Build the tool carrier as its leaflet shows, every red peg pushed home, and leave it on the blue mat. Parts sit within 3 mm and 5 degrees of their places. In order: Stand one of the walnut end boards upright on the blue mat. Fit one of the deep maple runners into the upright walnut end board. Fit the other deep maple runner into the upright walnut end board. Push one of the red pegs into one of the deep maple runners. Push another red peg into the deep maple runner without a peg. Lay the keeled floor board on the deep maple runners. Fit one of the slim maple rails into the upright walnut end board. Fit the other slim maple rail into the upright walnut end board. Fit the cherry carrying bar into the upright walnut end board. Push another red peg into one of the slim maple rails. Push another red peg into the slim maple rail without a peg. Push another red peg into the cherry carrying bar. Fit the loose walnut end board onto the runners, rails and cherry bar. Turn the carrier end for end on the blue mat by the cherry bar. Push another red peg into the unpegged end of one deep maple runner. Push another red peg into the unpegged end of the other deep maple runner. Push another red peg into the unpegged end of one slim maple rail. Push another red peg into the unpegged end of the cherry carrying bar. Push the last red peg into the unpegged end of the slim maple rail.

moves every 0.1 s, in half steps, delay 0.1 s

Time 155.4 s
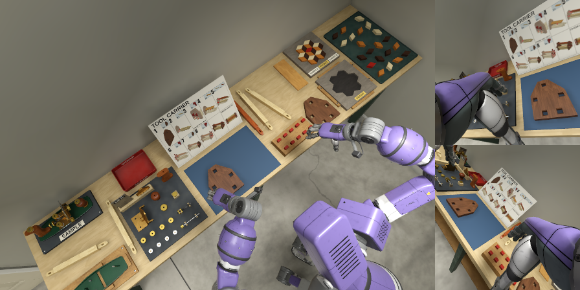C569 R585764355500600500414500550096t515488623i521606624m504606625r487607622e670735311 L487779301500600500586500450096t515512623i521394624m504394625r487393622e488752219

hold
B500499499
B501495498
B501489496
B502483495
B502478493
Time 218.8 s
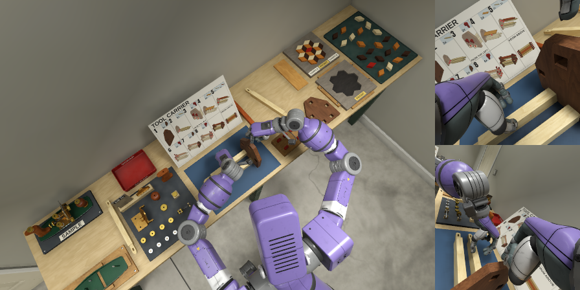C569 R516785367467594492406467504000t521544580i517547624m506544574r490540566e610781336 L489816354509600503551497414030t515476624i524431625m506430625r490460567e454781270

hold
Rt500500502i500504501
Rt499498518i498518504
Rt497481538i497538504 L500500500
Rt495458540i498545501
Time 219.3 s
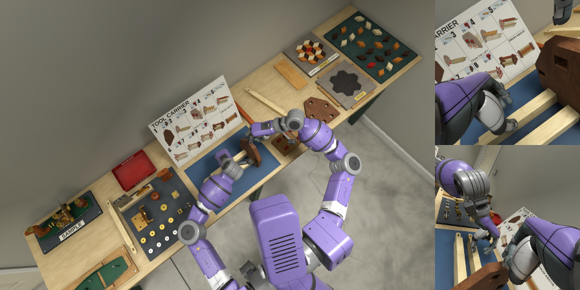C569 R516785367467594492406467504000t521544585i517552626m506544574r490540566e610781336 L489816354509600502551497414030t515476624i524431625m506430625r490460567e454781270

Rt496449523i500540495
Rt497464506
Rt499482499
Rt499493498
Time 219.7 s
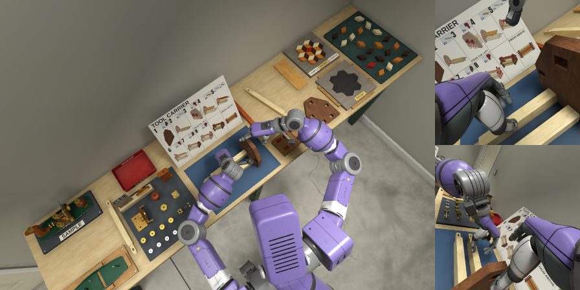C569 R516785367467594492406467504062t516495625i515599626m506544574r490540566e610781336 L489816354510600502551497414030t515476624i524431625m506430625r490460567e454781270

Rt500497499
R508502503498504498500t500508501i500496500
R525506509492514497500t500514501i500491500
R549512515483526496500t500514501i500491500
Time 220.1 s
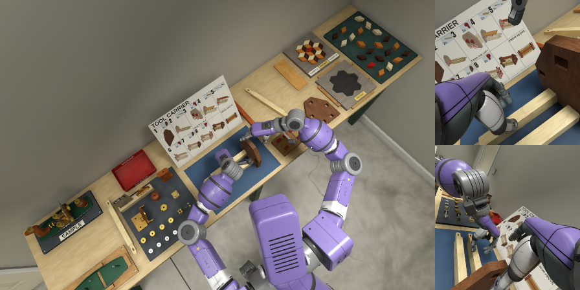C569 R517785367467594492406467505066t515490624i515599626m506544574r490540566e610780336 L489816354510600502551497414030t515476624i524431625m506430625r490460567e454781270

R574518522475538495500t500511500
R592528523473546492500t500512500i500493499
R604540522474552486500t500511500i500490500
R608552519477554481500t500511500i500489500
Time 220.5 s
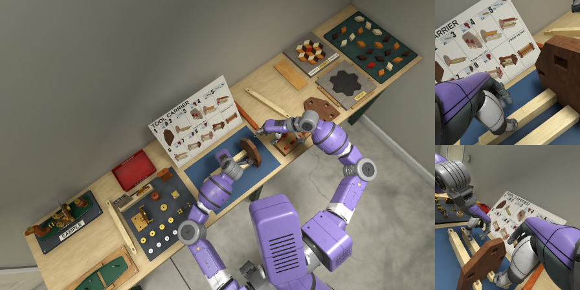C569 R533790372468593484411476538041t515510625i515587626m506544574r490540566e622778329 L489816354510600502551497414030t515476624i524431625m506430625r490460567e454781270

R601564516485550478500t500510500i500488500
R591576513491546477500t500509500i500488500
R576586509495540477500t500508500i500494500
R557584504497532480500t500502500i500495500
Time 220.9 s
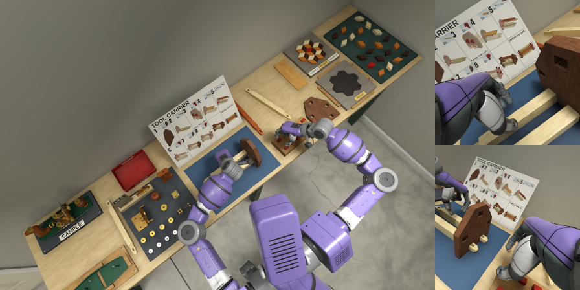C569 R554804375477596485428494569021t515522625i516572626m506544574r490540566e636771317 L489816354510600502551497414030t515476624i524431625m506430625r490460567e454781270

R531572502498518488500t500501499i500496499
R512552500t501511497i501485496m500500498r500500498
R502526500t500502499i500497499m500499500r500500501
Rt501509498i501492498m500500498r500500499
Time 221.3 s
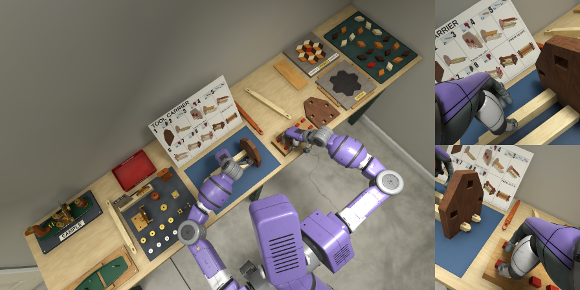C569 R560817375482597485436500577013t515526624i516565624m506544574r490540565e639768313 L489816354510600502551497414030t515476624i524431625m506430625r490460567e454781270

Rt500496502i499507502m500500501r500500501
hold
hold
hold
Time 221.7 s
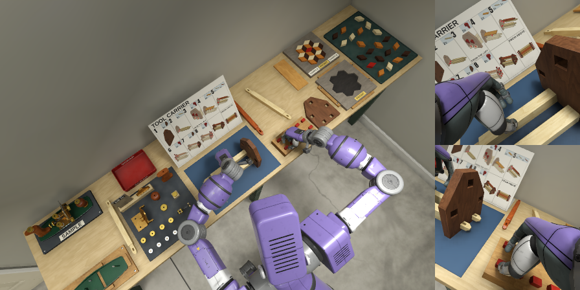C569 R560818375482597486436500577012t516527624i516566625m506543574r490540566e639768313 L489816354510600502551497414030t515476624i524431625m506430625r490460567e454781270

hold
hold
R506514499e504506497
R510528501
R510530501500502500500
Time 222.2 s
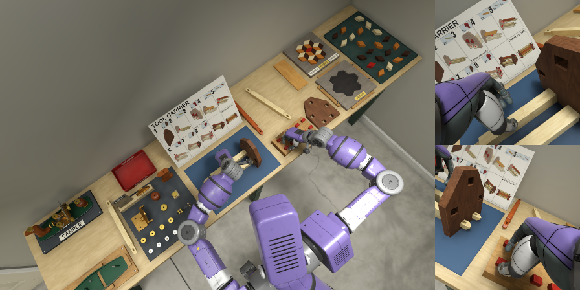C569 R560819375482597486436500577015t515526625i515568625m506544574r490540566e639768313 L489816354510600502551497414030t515476624i524431625m506430625r490460567e454781270

R506526499
R502516500
R500508500
hold
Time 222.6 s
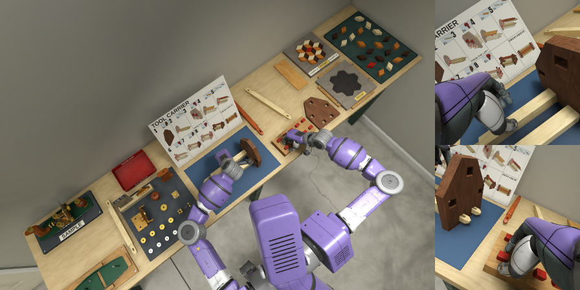C569 R562824375482597486437500577015t515526625i515568625m506544574r490540566e639769312 L489816354510600502551497414030t515476624i524431625m506430625r490460567e454781270

hold
Rt500505500i500498500
Rt500508500i500495500
hold
Rt500506500i500495500
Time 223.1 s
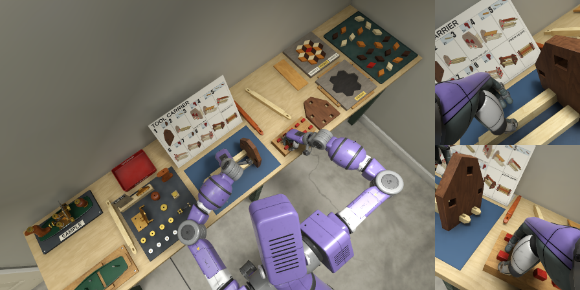C569 R562824375482597486437500577010t515530625i515566625m506543574r490540566e639769312 L489816354510600502551497414030t515476624i524431625m506430625r490460567e454781270

Rt499505500i500495500
Rt499506499i500495500
Rt500502499i500498500
Rt501514495i502488495m500500499r500500499
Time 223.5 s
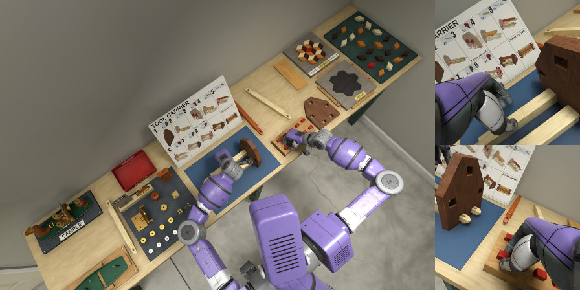C569 R562824375482597486437500577003t515535625i515561626m506543574r490540566e639769312 L489816354510600502551497414030t515476624i524431625m506430625r490460567e454781270

Rt503526489i504476489m500500497r500500497
Rt504534483i506469483
Ri502470484m500500497r500500497
Rt504533484m500500497r500500497
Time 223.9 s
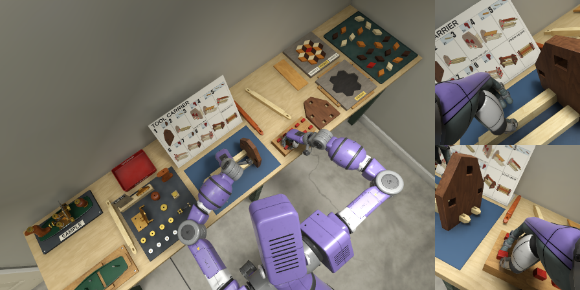C569 R562824375482597486437500578000t516537624i524558625m506544572r490540564e639769312 L489816354509600502551497414030t515476624i524431625m506430625r490460567e454781270

Rt508532484m500500497
Rm500500497r500500497
hold
Ri505471485m500500497r500501497
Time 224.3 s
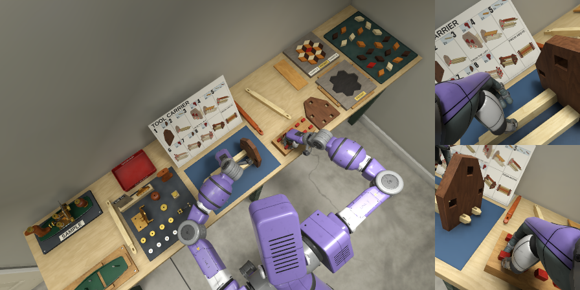C569 R562824375482597486437500577000t512537624i517559625m506544568r490540560e639769312 L489816354510600502551497414030t515476624i524431625m506430625r490460567e454781270

hold
R500496500t510533484m500500497r500501498
R500480500
R498462500
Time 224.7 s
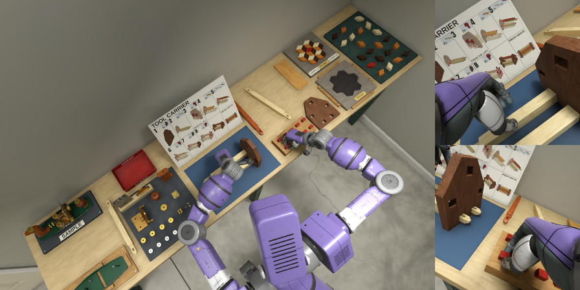C569 R562824375482597486437500577000t512537624i516559625m506544565r490541557e639769312 L489816354510600502551497414030t515476624i524431625m506430625r490460567e454781270

R494446501m500501498r500501499
R480442503
R443466510499502504500
R405494517497504508500
